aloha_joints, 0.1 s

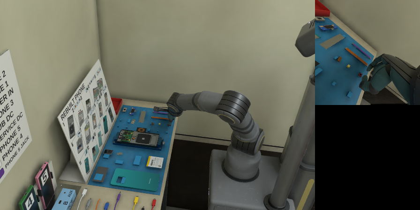R joints -66 35 -92 131 5 31 72, 370 -186 24, 12 0 -99, -6 -100 -1, 8, tips 14 25 90, 15 54 91, 6 37 62. Torso joints 420. Base. Camera 265 979 928, 12 -81 -57, -99 -16 3
[-1.152, 0.613, -1.599, 2.294, 0.084, 0.546, 1.260, 0.10, 0.014, 0.025, 0.090, 0.015, 0.054, 0.091, 0.006, 0.037, 0.062, 0.420, 0.000, 0.000, 0.000]

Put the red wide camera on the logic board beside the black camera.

[-1.082, 0.639, -1.517, 2.270, 0.101, 0.537, 1.279, 0.10, 0.015, 0.025, 0.090, 0.014, 0.054, 0.091, 0.006, 0.037, 0.062, 0.420, 0.000, 0.000, 0.000]
